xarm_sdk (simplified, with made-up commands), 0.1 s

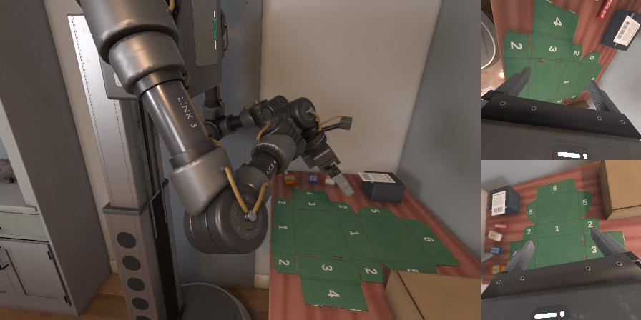R 480 -49 222, 62 14 -77, 12 -99 -8, 110. L 407 156 169, 48 -5 -87, 88 2 48, 110. Base. Camera 304 -663 513, -12 92 -38, 99 13 0
right.set_servo_cartesian([479.7, -49.4, 222.0, -174.0, -38.8, 3.3])
right.set_gripper_position(850)
left.set_servo_cartesian([406.8, 156.3, 168.7, 151.1, 2.9, 89.6])
left.set_gripper_position(850)
base.move(0.0, 0.0, 0.0)

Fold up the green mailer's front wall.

right.set_servo_cartesian([454.9, -60.8, 195.7, -174.9, -31.8, 0.3])
left.set_servo_cartesian([406.8, 156.1, 168.8, 151.1, 2.9, 89.6])
